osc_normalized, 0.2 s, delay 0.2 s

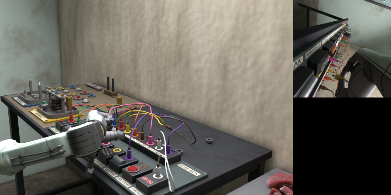R 358 -403 102, 89 -35 -30, 39 91 9, 0, tips 23 43 128, 25 67 131, 8 54 76, -13 52 67. Base. Camera -471 -829 476, 89 36 -27, 38 -93 2

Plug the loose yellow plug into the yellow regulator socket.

[0.000, 0.000, 0.000, 0.000, 0.000, 0.000, 1.00, -0.005, -0.010, 0.004, -0.004, 0.012, 0.004, 0.000, 0.000, 0.000, 0.000, 0.000, 0.000, 0.000, 0.000, 0.000]
